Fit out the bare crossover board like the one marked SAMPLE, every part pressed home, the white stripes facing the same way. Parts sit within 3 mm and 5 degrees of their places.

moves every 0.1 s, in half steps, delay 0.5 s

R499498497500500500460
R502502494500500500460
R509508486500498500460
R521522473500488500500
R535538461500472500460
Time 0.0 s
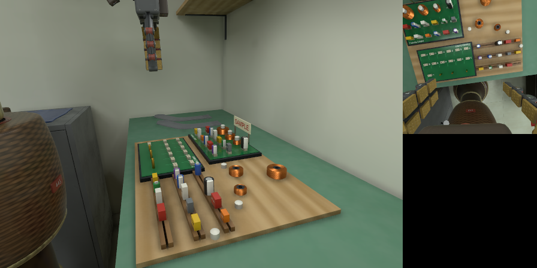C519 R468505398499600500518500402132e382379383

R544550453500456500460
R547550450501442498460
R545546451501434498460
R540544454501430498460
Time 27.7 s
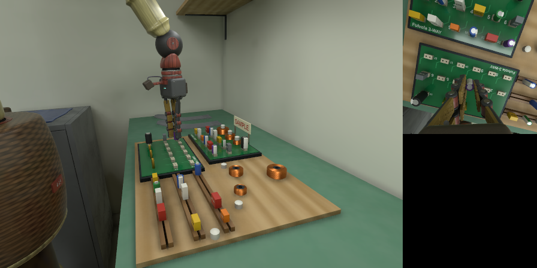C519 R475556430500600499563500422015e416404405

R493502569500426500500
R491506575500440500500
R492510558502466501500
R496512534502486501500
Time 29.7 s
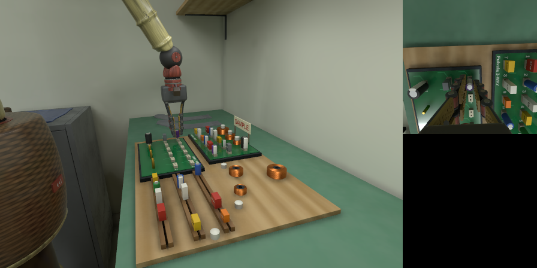C519 R473565460500600500596500529015e418413423

R497524497
R497526497
hold
hold
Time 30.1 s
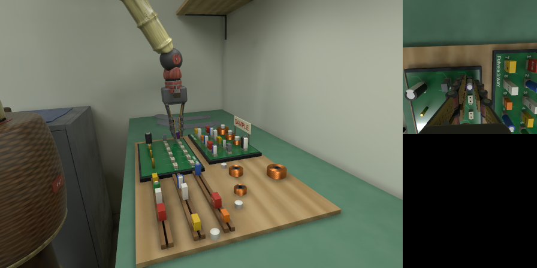C519 R473566460500600500596500529015e419414423

R496512499500500500515
R498500499
R498498499
hold
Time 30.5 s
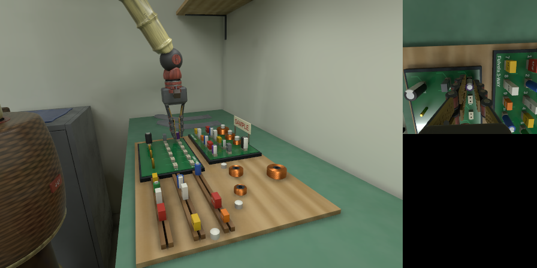C519 R473566460500600500596500529015e420415424

hold
hold
hold
R499494497
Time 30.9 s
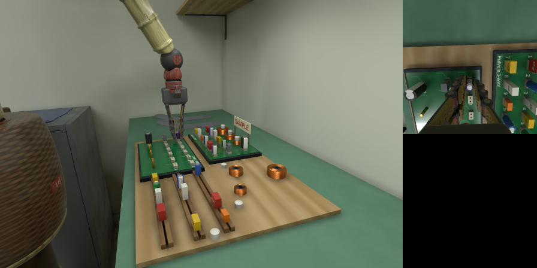C519 R473567460500600500596500529017e420415424

R499486497
R499472497
R498462493
R497458482
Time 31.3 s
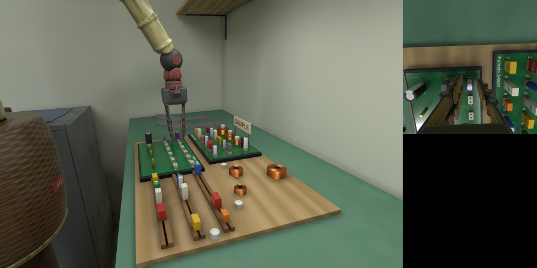C519 R473567460500600500596500529031e419415423

R495466456
R497474430
R493486403
R494490391
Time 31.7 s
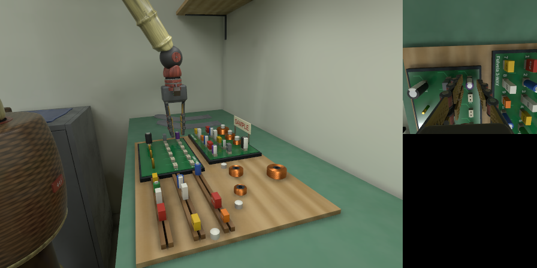C519 R473564460500600500596500529030e418413423

R492494384
R492496384
R492498384
R492498384497502501500
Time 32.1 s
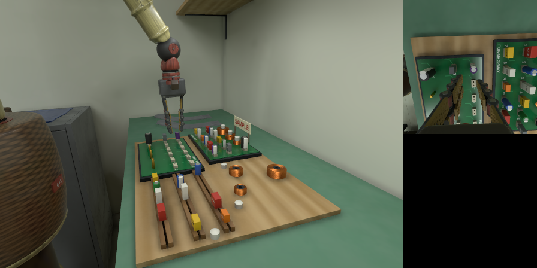C519 R472558450500600500596500529031e415408417

R491498382
R491498382
R493498382
R493498382
